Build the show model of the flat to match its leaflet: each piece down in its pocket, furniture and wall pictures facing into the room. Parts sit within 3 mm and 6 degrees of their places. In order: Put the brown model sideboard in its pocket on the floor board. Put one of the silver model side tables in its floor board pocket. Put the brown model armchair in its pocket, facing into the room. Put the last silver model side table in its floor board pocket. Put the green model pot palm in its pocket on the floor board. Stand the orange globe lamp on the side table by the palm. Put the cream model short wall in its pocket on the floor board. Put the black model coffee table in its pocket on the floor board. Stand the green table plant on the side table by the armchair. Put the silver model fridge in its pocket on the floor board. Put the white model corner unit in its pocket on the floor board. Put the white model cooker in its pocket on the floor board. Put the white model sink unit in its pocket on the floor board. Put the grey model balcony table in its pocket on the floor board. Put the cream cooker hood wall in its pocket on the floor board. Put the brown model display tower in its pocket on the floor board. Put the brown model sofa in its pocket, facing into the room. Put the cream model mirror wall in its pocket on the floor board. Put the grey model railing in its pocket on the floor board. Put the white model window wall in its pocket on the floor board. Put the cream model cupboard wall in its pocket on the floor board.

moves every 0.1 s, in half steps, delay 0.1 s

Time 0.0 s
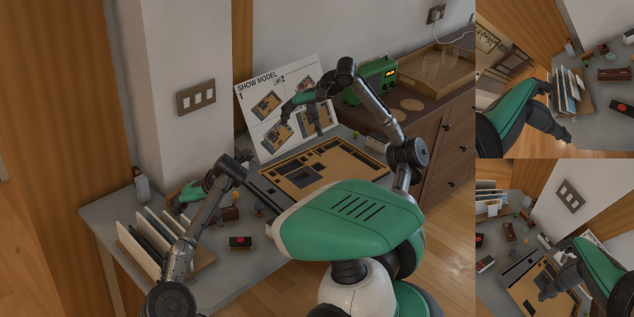C536 R541692551500600500416500555096t515488623i521606624m504606625r487607622l472604602e617707534 L472712481499600500583501445096t515512623i521394624m504394625r487393622l472396602e463688391

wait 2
Li501500500r500511501l500502501
Li502500500m501500500r500542494l502524507
Li502500500m502500500r502564467l506554496
Lr503551448l507561468
Lr502522455l504538454
Li501500500r501503476l502512463
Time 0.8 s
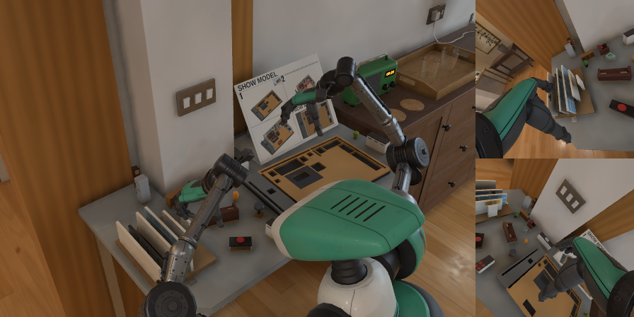C536 R541692551500600500416500555096t515488623i521606624m504606625r487607622l472604602e617707534 L472712481499600500583501445096t515512623i523394624m506394625r490460581l478458587e463688391

Ll500500486
Lr500501497l501500498
Lr500500498l501500498
Ri501500500r500489501l500498501
Ri502500500m501500500r500458494l502476507
Rm502500500r502437467l506446496 Ll500500499
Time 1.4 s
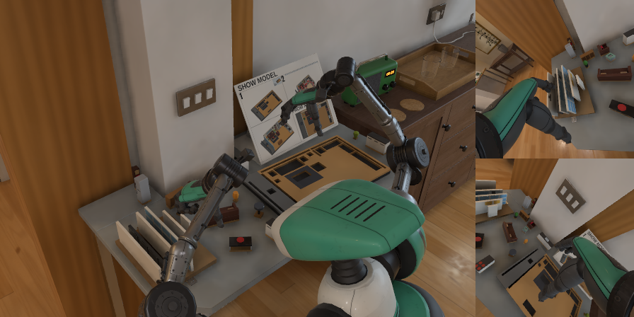C536 R541692551500600500416500555096t515488623i522605624m504606625r487600622l472602603e617707534 L472711481499600500583501445096t515512623i524395624m506394625r490460566l479461561e463688391

Rm502500500r503449447l507439468
Ri501500500r502476456l505461455
Rr501496479l501489465 Ll500500499
Rl500501483
Rr500500498
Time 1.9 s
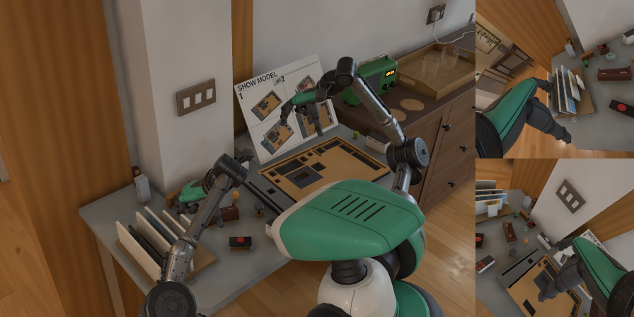C536 R541692551500600500416500555096t515488623i524605624m506606625r490540571l478538566e617707534 L472711481499600500583501445096t515512623i524395624m506394625r490460566l479461560e463688391

R502492498r500501496l501500497 L502492498e496508504
R504478498e498486500 L504476498e497508512
R506458495502500502500r500500498e492474503 L506458497500500502500e498504518
R506446495r500500499e488464503 L506446497e504496520
R504452498e494460501 L504452498e507490511
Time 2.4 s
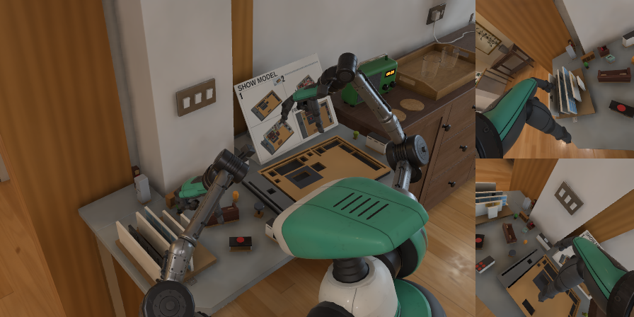C536 R542688551499600501416499555096t515488623i524605624m506606625r490540567l479539560e616704534 L473707481499600500583501445096t515512623i524395624m506394625r490460566l479461560e463689393

R502460500e498464498 L502464498500500500500e508488505
R500466500e500466498 L498468500e508486503
R500466500e502466496 L498468500e510484503
R500466500e504464496 L500466500e510480505
R500466500e500466498 L502466500e510482505
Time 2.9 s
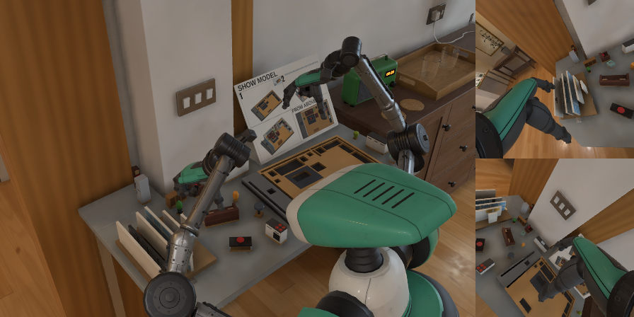C536 R542677550499600501416499555096t515488623i524605624m506606625r490540566l479539560e616695534 L473696481499600501583502445096t515512623i524395624m506394625r490460566l479461560e465685395

R498468500e498468498 L500468500e510484505
R496468500e498466498 L498468502e510486503
R496466502e494468499 L498468502e513490509
R496472502e496470498 L498474502e513494509
R496486502498500498500e496482498 L496488502498500498500e511508511
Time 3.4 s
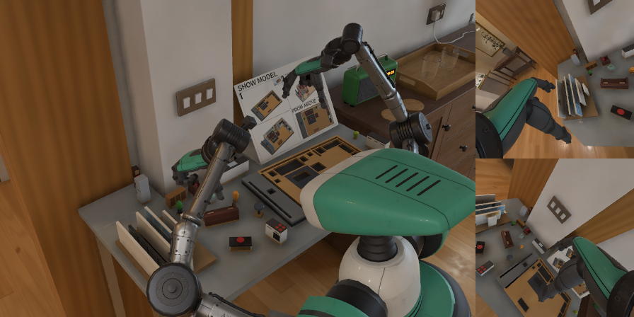C536 R542668551499600501416498555096t515488623i524605624m506606625r490540566l479539560e615686534 L473687481499600501583502445096t515512623i524395624m506394625r490460566l479461560e468681397

R498498502e494496501 Le507516511
hold
L498500500
hold
hold
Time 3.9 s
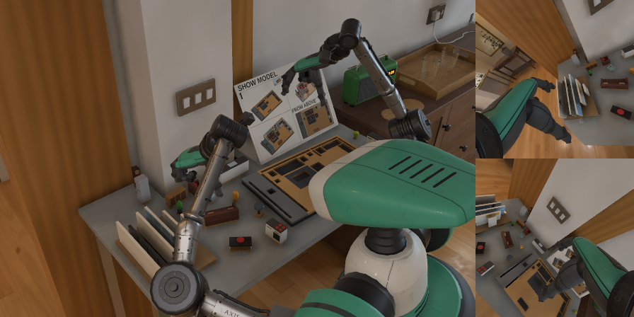C536 R541667551500600500416500555096t515488623i524605624m506606625r490540566l479539560e614684533 L472686481500600500583500445096t515512623i524395624m506394625r490460566l479461560e469683399

B502501498
B507505492
R498500500 B515511483
B523516474
B529519467
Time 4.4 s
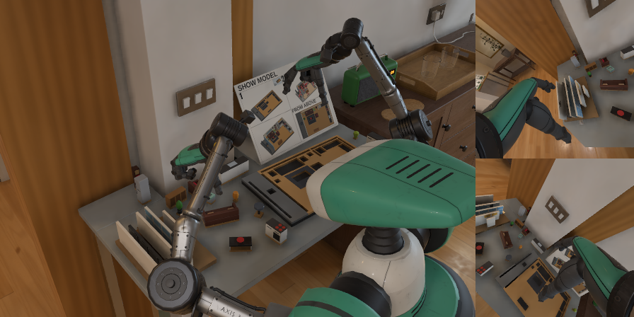C536 R542666552499600500418499557096t515488623i524605624m506606625r490540566l479539560e613684533 L472686483499600500582501443096t515512623i524395624m506394625r490460566l479461560e466682401

B534522462
B538525458
B540526456
B539526455
B538525457
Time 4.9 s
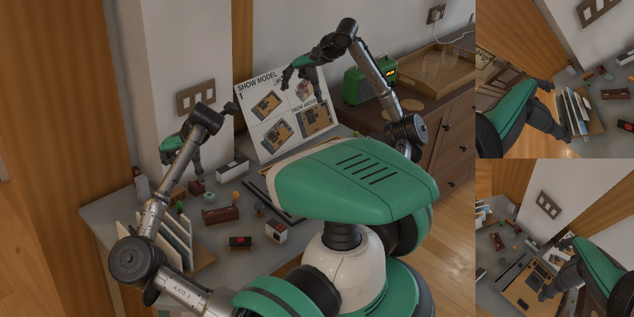C536 R540666556500600500426500567096t515488623i524605624m506606625r490540566l479539560e609684528 L461686498499600500574501432096t515512623i524395624m506394625r490460566l479461560e445682417

B535523461
B530520467
B523516473
B516511481
B509506490
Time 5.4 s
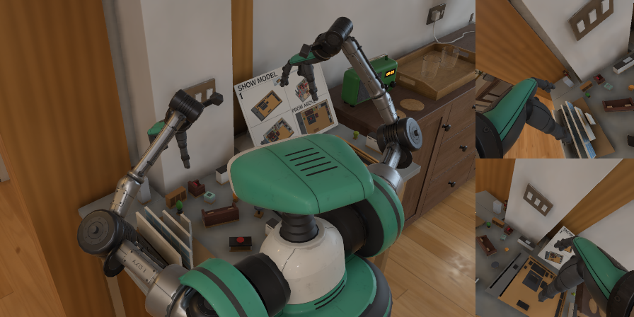C536 R539667561500600500435500576096t515488623i524605624m506606625r490540566l479539560e604684523 L453686513500600500564500423096t515512623i524395624m506394625r490460566l479461560e427682435

hold
hold
hold
hold
hold
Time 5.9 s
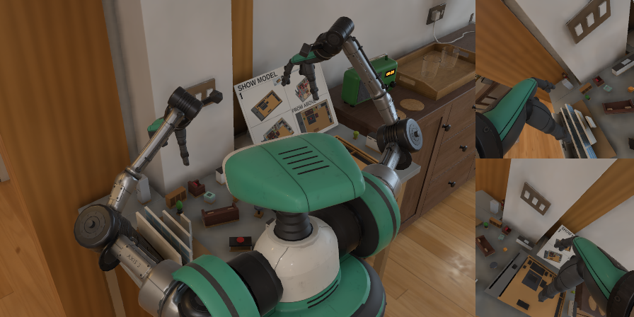C536 R540666561500600500437500578096t515488623i524605624m506606625r490540566l479539560e604684523 L453686515499600500563501422096t515512623i524395624m506394625r490460566l479461560e425682438

R480516500502490498500t500504501i500493501m500496500
R460534498504480496500t500509501i500492501m500491500
R437552495505470494500t500511501i500493501m500488500
R423562495507464493500t500506500i500495500m500495500
R415570493509458493500t500502500i500498500
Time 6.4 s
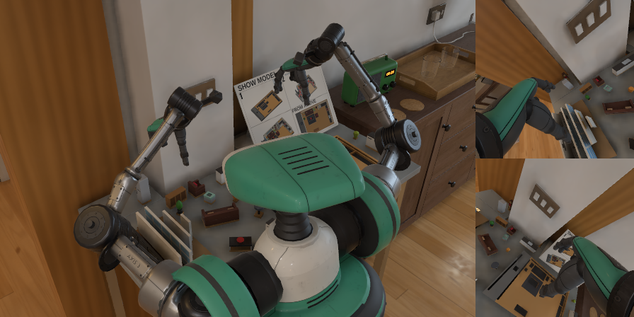C536 R533673561502600503428500569087t515496624i524598625m506598625r490540566l479539560e603686523 L453686515499600500563501422096t515512623i524395624m506394625r490460566l479461560e425682438

R415572493511456493500t500508501i500495500m500497500r500500499l500500499
R415572493512456495500t500502500i500499500m500498500
R415572493512458495500t500506500i500498500m500497500
R415574493512458497500t500497500i500501500
R415574493512458497500
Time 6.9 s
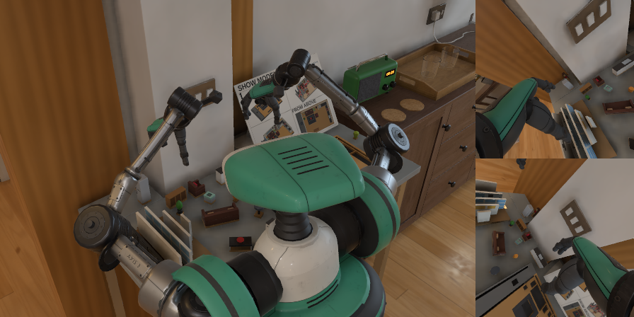C536 R511691559506599514407500538076t515502625i524593626m506594625r490540566l479539559e596692527 L453686515499600500563501422096t515512623i524395624m506394625r490460566l479461560e425682438

R415574493512458499500r500500501l500500501e465526511
R415572493512458499500
R415572493512456501500m500501500
R415574493512456501500
R417574495514458503500
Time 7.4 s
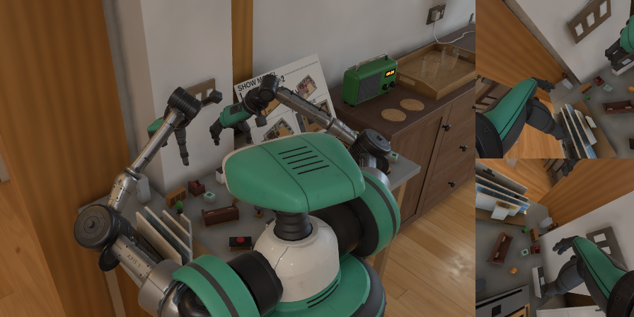C536 R487712558499597526400500497079t515500625i524594626m506594625r490540567l479539560e583701530 L453686515499600500563501422096t515512623i524395624m506394625r490460566l479461560e425682437

R417572495514458503500
R417572495512456503500
R417572495512456505500
R417574495511458507500
R419572495511458507500
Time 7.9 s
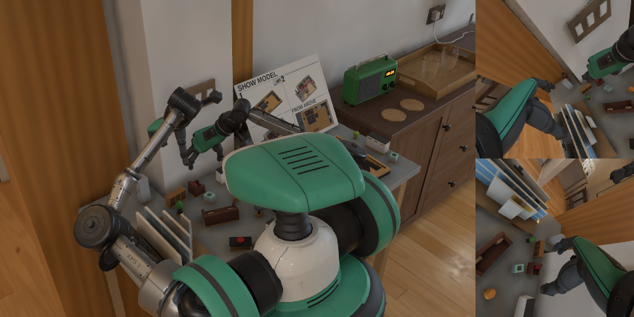C536 R467729556488593534407501463079t515500625i524594626m506594625r490540567l479539560e571709530 L453686515499600500563501422096t515512623i524395624m506394625r490460566l479461560e425682437

R423568495511460507500
R429562496511462507500
R442552497509470507500
R456540498506476505500
R476522498502486504500
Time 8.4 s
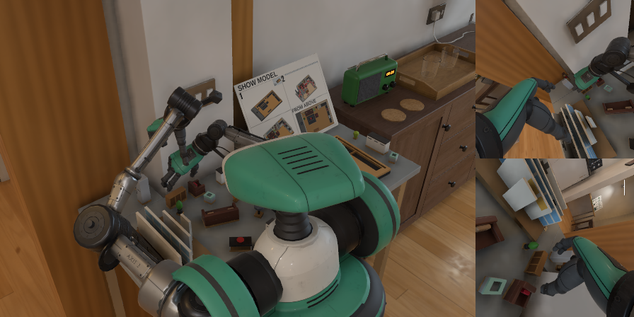C536 R448746555471589534424501435079t515500625i524594626m506594625r490540567l479539560e555715527 L453686515499600500563501422096t515512623i524395624m506394625r490460566l479461560e425682437

R492506499
R500498500500500502500
hold
R502498498500504500500t500501500i500498500m500497500
R509498489496514498500t500506500i500493500m500492500e519498506
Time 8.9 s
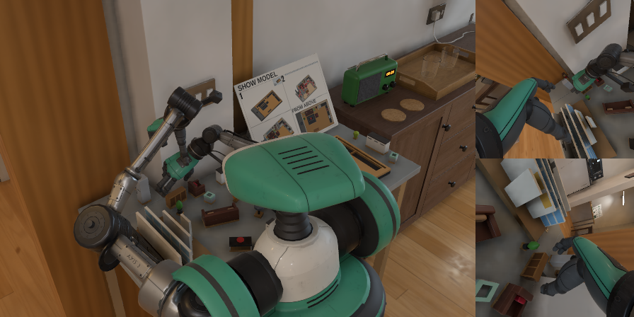C536 R445749555467588534428500430079t515500625i524594626m506594625r490540567l479539560e551716526 L453686515499600500563501422096t515512623i524395624m506394625r490460566l479461560e425682437

R516500481492528497500t500510500i500489500m500488500e533500507
R522498474486544497500t500510500i500489500m500488500
R523498470482556498500t500509500i500489500m500488500
R520498474480562498500t500509500i500495500m500495500
R514498481478562502500t500508500i500495500m500495500
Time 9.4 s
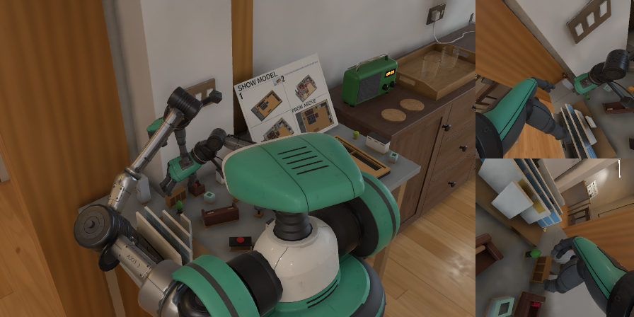C536 R449748550479592533412496453054t515510625i524580626m506579625r490540567l479539560e559717528 L453686515499600500563501422096t515512623i524395624m506394625r490460566l479461560e425682438

R511500487478562504500t500503499i500497499m500497499r500500499l500500499
R507498493478562506500t501516497i499488498m500489497r500500497l500500498
R500498500481564508500t500502500i500499500m501500500r500500499l501500500
R495498506481564512500t500511499i500495500m500496500r500500499l501500499
R489498515483562514500t499494501i501505501m500505502r500500501l500500501
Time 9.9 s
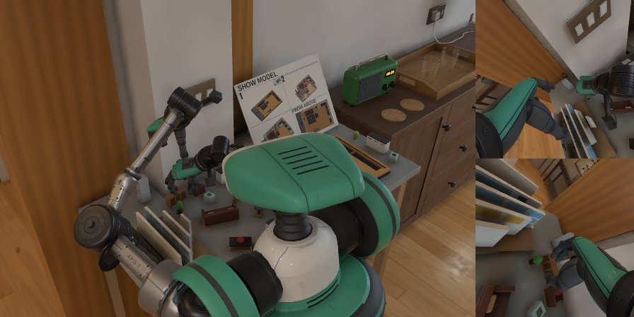C536 R452748547491597523401489507030t516525623i523570624m506570624r490540565l479539559e563720527 L453686515499600500563500422096t515512623i524395624m506394625r490460566l479461560e425682438

R486500523485562513500r500500501
R480500528487560515500l500500501
R478500528489556515500
R480500526493546513500
R482500524497534510500
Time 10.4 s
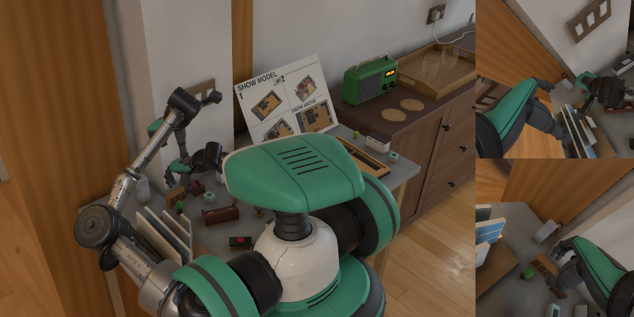C536 R447748553488598514423481561040t515519624i524575625m506575626r490540566l479539560e554725523 L453686515499600500563501422096t515512623i524395624m506394625r490460566l479461560e425682438

R489500515499520506500
hold
hold
hold
R498520496500498500500t500506500i500495500m500494500
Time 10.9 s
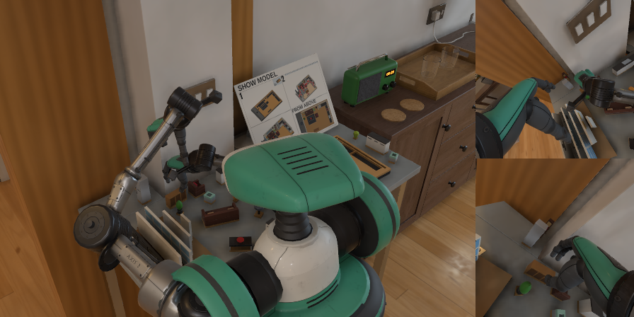C536 R445748555486598515432479570040t515519624i524575625m506575626r490540566l479539560e552725522 L453686515499600500563501422096t515512623i524395624m506394625r490460566l479461560e425682438

R495540492500496500500
R497550492t500506500i500495500m500494500
R500540496t500505500i500495500m500494500
R500522500t500504500i500495500m500494500
R500508500t500504500i500495500m500494500
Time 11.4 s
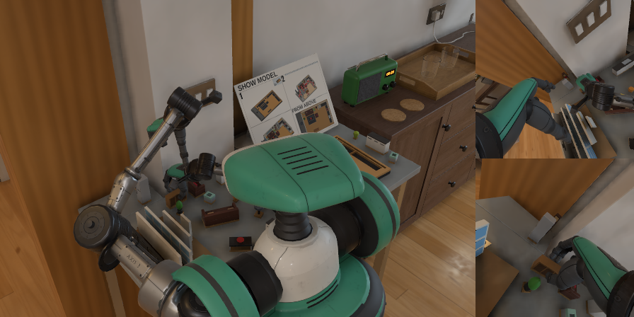C536 R445757554486598515431480569025t515527624i524568626m506566626r490540566l479539560e553729520 L453686515499600500563500422096t515512623i524395624m506394625r490460566l479461560e425682438

Rt500504500i500494500m500494500
Rt500499500i500495500m500499500
Rt500499500i500494500m500500499
Rt501505499i499498499m500496498
Rt501513497i499497499m500494498r500501498l500500498
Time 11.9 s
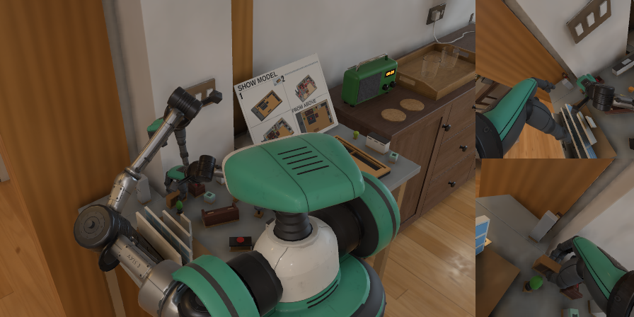C536 R445758554485598515431479569020t515527625i524562626m506563626r490540566l479539560e553729520 L453686515499600500563501422096t515512623i524395624m506394625r490460566l479461560e425682438

Rt502518495i499496498m500492497r500500497l501500497
R500496500i499494498
R500476500i499493498m499491497r500500497l501501497e501486508
R500454500t501515496r500500497
R500442500l500500498
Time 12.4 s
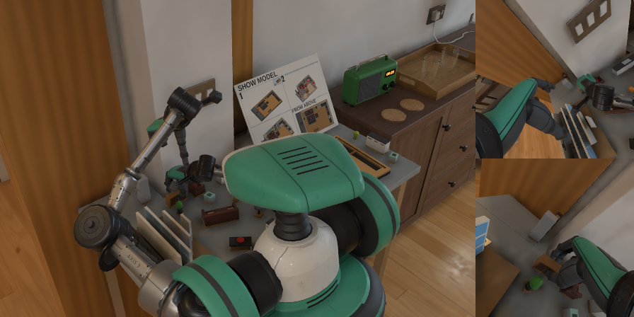C536 R445755554485598515431479569017t515530624i524562626m506562626r490540562l479540556e553727522 L453686515499600500563501422096t515512623i524395624m506394625r490460566l479461560e425682438

R500448498r500500497l500500498
R500466498
R500486500r500501497l500501498
hold
hold
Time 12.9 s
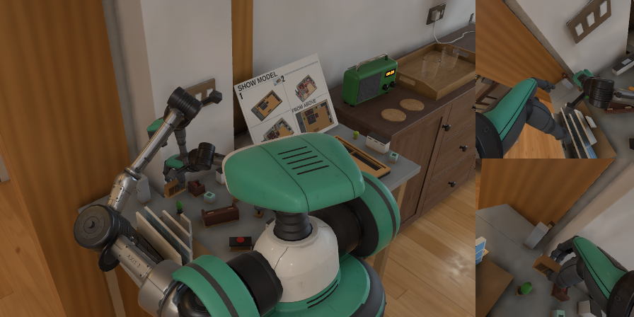C536 R445746554486598515431479569017t515529624i524562626m506561626r490541558l479540553e552724523 L453686515499600500563501422096t515512623i524395624m506394625r490460566l479461560e425682438

Rr499501498l500501498
Re495516490
Re488534477
Rr500502499e483542469
Re483540467
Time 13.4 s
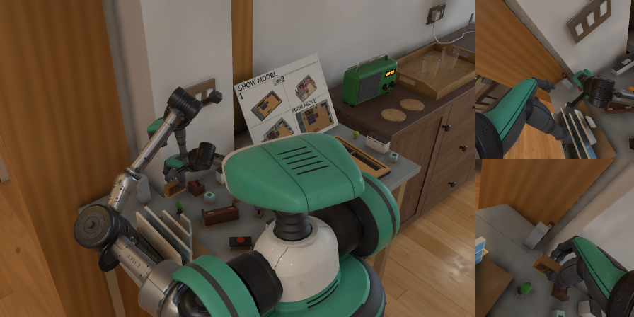C536 R445746554485598514431479569017t515529624i524562626m506561626r490542556l478542551e551728521 L453686515499600500563500422096t515512623i524395624m506394625r490460566l479461560e425682438

hold
Re495514488
hold
hold
hold
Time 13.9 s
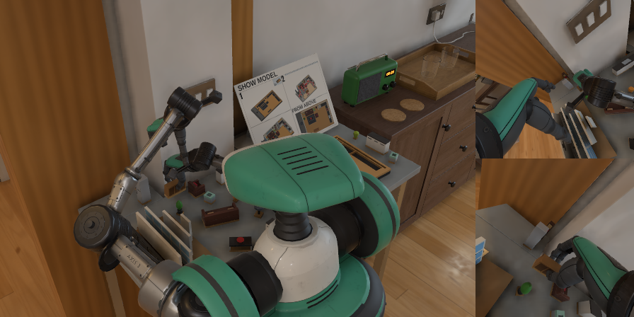C536 R445746554485598515431479569017t515529624i524562626m506561626r490543556l478542551e548733516 L453686515499600500563501422096t515512623i524395624m506394625r490460566l479461560e425682438

R514482499500510500500
R530468499500522502500t500515496
R552468501502538502500
R570482502502552502500
R580488501502562502500
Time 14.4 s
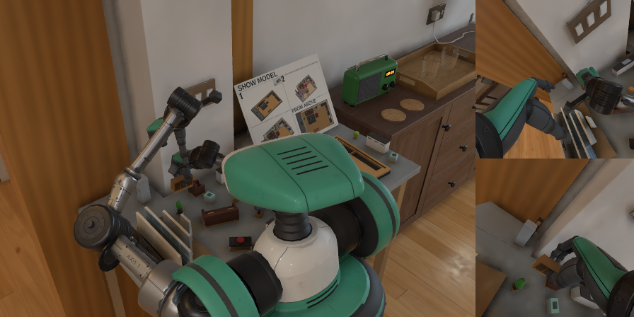C536 R452742555487598518445478581017t515529624i524562626m506561626r490543556l478542551e549734516 L453686515499600500563501422096t515512623i524395624m506394625r490460566l479461560e425682438

R584490501502566502500
R585490503502566500500
R583492503502564500500
R568494500502554498500
R552498499502542498500
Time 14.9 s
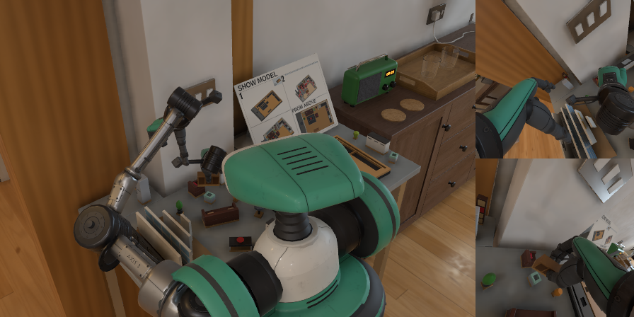C536 R473739556496597524496476597017t515529624i524562626m506561626r490543556l478542551e552737514 L453686515499600500563500422096t515512623i524395624m506394625r490460566l479461560e425683438

R540496499502534498500e491506491
R540496501502534500500e460546437
R556498503502544500500e430570390
R576506501502558498500e421562376
R584504501502564496500e429534400
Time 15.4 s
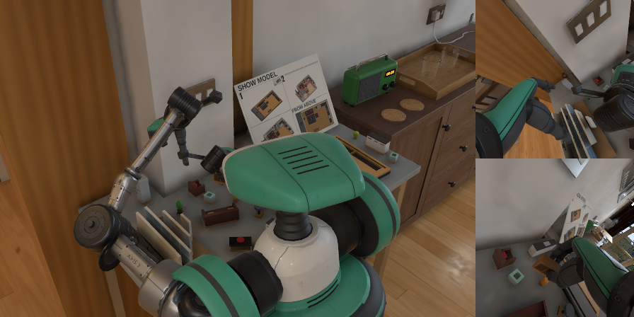C536 R487738557505597525530475592017t515529624i524562626m506561626r490543556l478542551e545745502 L453686515499600500563500422096t515512623i524395624m506394625r490460566l479461560e425682437

R585504503502566496500e437512423
R585504505504566496500e445500441
R583504505504566496500e450490454
R583504505504566496500e453484468
R583504505504566496500e456476480
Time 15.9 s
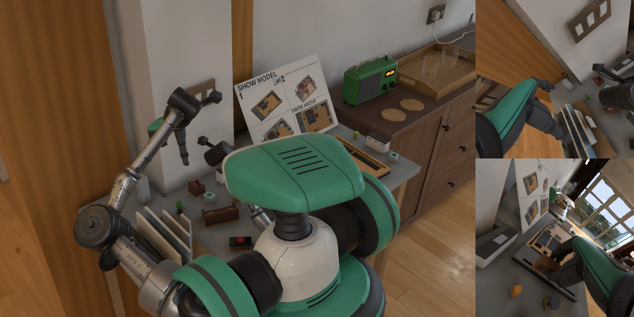C536 R509739558519596520575473561017t515529624i524562626m506561626r490543556l478542551e530749483 L453686515499600500563501422096t515512623i524395624m506394625r490460566l479461560e425682438

R583506505502566496500e459472490
R583506505502566496500e460468499
R585508507501566494500e461464509
R585508507501564494500e464460519
R583510507502564496500e466454529
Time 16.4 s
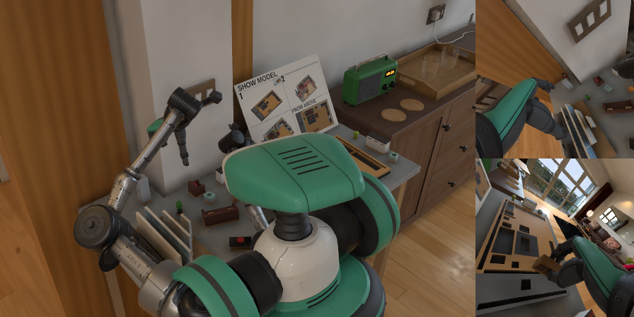C536 R531741559530595507595469510017t515529624i524562626m506561626r490543556l478542551e519742481 L453686515499600500563501422096t515512623i524395624m506394625r490460566l479461560e425682438

R585510507500564496500e471448541
R585512509500564496500e478442552
R585512509499564494500e485436562
R585514507499564494500e496430569
R583514507500564496500e507426576
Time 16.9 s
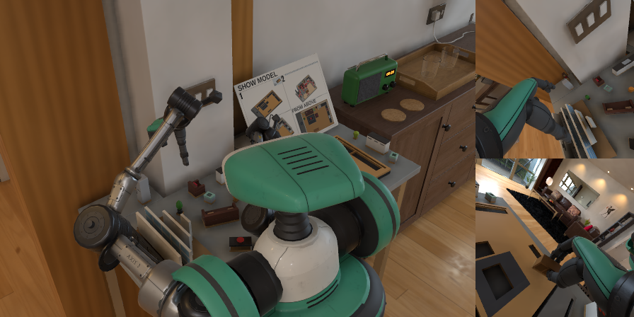C536 R553744560532594490584466457017t515529624i524562625m506561626r490543556l478542551e513728492 L453686515499600500563501422096t515512623i524395624m506394625r490460566l479461560e425682438

R577512507500558498500e519428577
R567512506498550498500t500515496i499494498m500491496e526434572
R552510503498540498500e529444558
R540508502500530498500e526456544
R522502500500516500500e516474525
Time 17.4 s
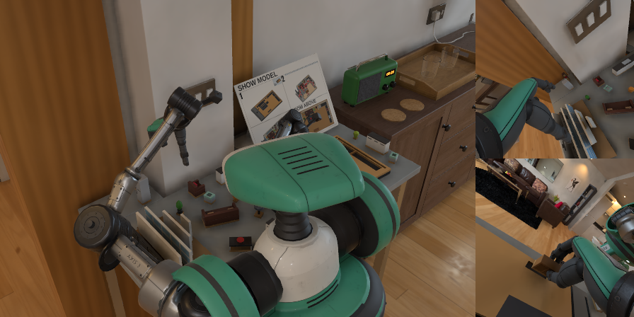C536 R570747562526593475556464425017t514529625i524561625m506561626r490543556l478542551e518711510 L453686515499600500563501422096t515512623i524395624m506394625r490460566l479461560e425683438

R508500499
hold
hold
R508510499504498502500
R514520497504498504500
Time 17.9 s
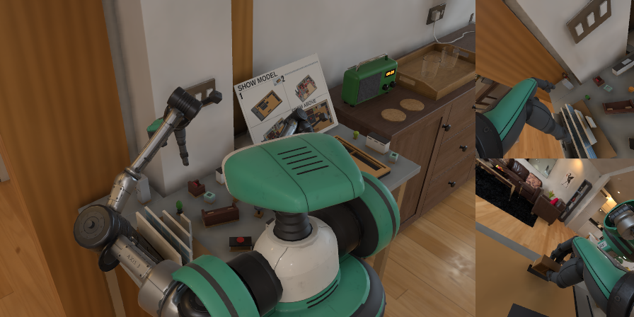C536 R572748562525594475553465423017t514529625i524561625m506561626r490543556l478542551e520708513 L453686515499600500563501422096t515512623i524395624m506394625r490460566l479461560e425682438

R510520497
R502512500502500502500
R494506503
R490502501502500502500
R494502497507500507500
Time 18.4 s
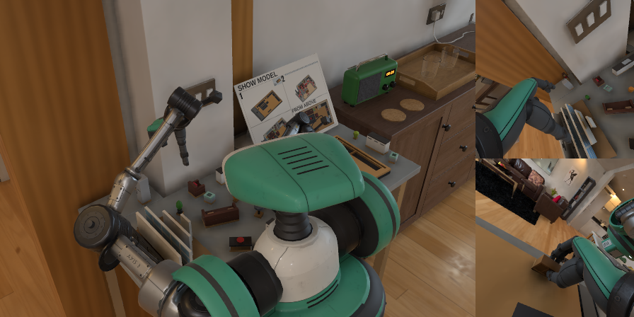C536 R573752562523594477554468422017t514529625i524561625m506561626r490543556l478542551e520709513 L453686515499600500563501422096t515512623i524395624m506394625r490460566l479461560e425682438

R503502494513500515500
R507504491516498521500
R509504491516498523500e483480489
R509506491516498521500e485480493
R507506493514500517500
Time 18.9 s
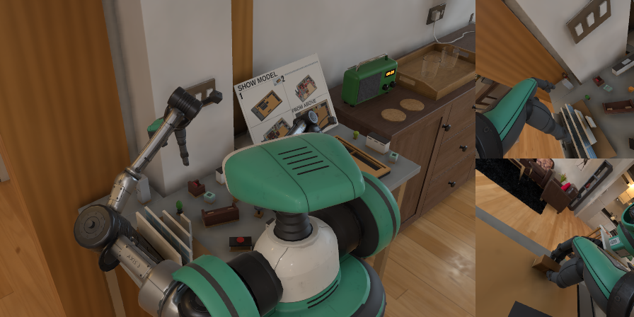C536 R574752560509599488558485420017t514529625i524561625m506561625r490543556l478542551e517707511 L453686515499600500563501422096t515512623i524395624m506394625r490460566l479461560e425682438

R506506497507500507500
R504504500500500500500
hold
hold
Rt501515496i499496499
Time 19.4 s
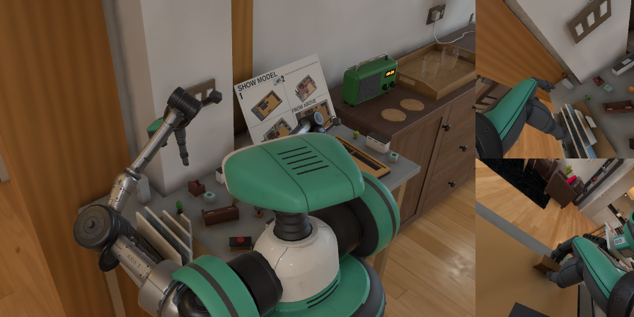C536 R575754560505599491559490420017t514529625i524561625m506561625r490543556l478542551e515706510 L453686515499600500563501422096t515512623i524395624m506394625r490460566l479461560e425682438

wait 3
Rt501508498i500497499m500495498
R502502500t500499500i501500500m500499500
Ri500501500m500501500
R500498500t500499500i500502500m500502500
R500484500t500499500i499503500m500502500
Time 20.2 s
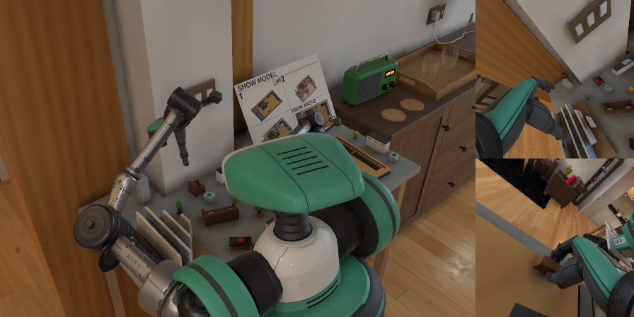C536 R575754560505599491559490420020t514527625i524562625m506562626r490543556l478542551e516706510 L453686515499600500563501422096t515512623i524395624m506394625r490460566l479461560e425682438

R500466500t500497500i500503500m500503500
R500450500t500493500i500508500m500509500r500498504l500499503
R500446498t501495500
R500464498r500498507l501498506
R500486500t501500500
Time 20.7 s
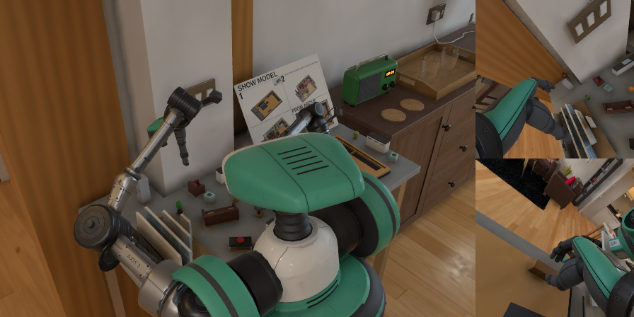C536 R575744560505599491559490420035t514521625i523571625m506571626r490541559l478541553e515703511 L453686515499600500563501422096t515512623i524395624m506394625r490460566l479461560e425682438

Rr500500504l500500503
Rr500500502l500500502
R504500502500498500500t500499500i500502500m500501500r500500502l500500502
R515500511500486500500t500494500i500507500m500506500r500500502
R530502523502472500500e510526503
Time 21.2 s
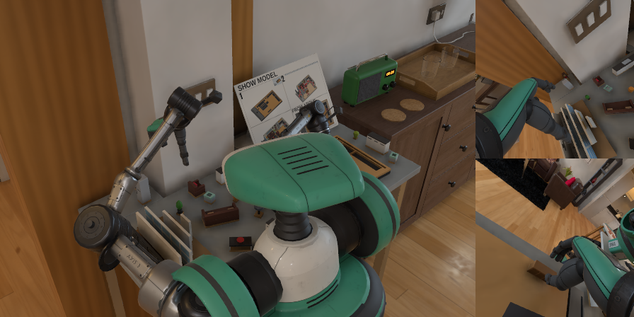C536 R575743560505599491560490421036t515521625i523573625m506573626r490541565l478539559e515702511 L453686515499600500563501422096t515512623i524395624m506394625r490460566l479461560e425682438

R549506538502458502500e520550504
R562510547502446502500e533566505
R569510552504440502500e539570505
R571508554504436502500e546570502
R571508552504436502500e551568504
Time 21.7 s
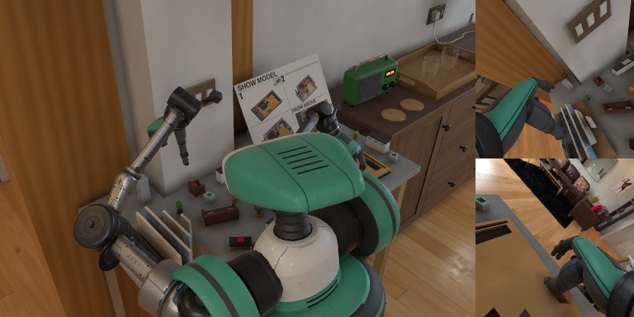C536 R589745571507600495587491452047t515516625i523579625m506578626r490541566l478539559e521714512 L453686515499600500563501422096t515512623i524395624m506394625r490460566l479461560e425682437

R569506554504436502500e545546506
R569508554502436504500
R571508554502436504500
R573510554504436504500
R573508554504436502500
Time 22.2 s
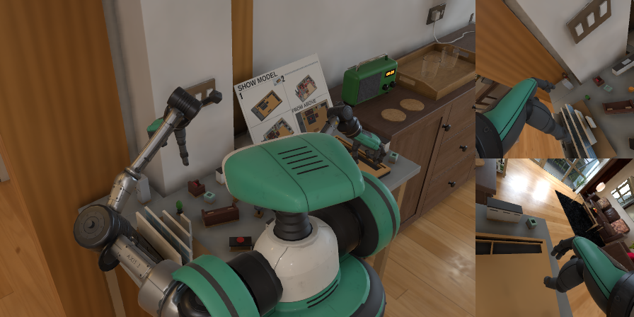C536 R608748587506600499599494512047t515516625i523579625m506578626r490541566l478539559e535724517 L453686515499600500563501422096t515512623i524395624m506394625r490460566l479461560e425682437

R571508554502438502500
R571510554502438504500
R571508554502436504500
R571508554502438504500
R567508550502442502500
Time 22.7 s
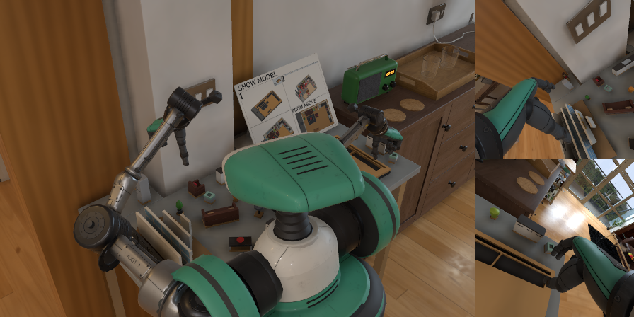C536 R624750600504600500582497558047t515516625i523579625m506578626r490541566l478539559e547722523 L453686515499600500563501422096t515512623i524395624m506394625r490460566l479461560e425682437

R560506547502446502500
R549504538502454502500
R539504529502466504500
R521502516502480502500
hold
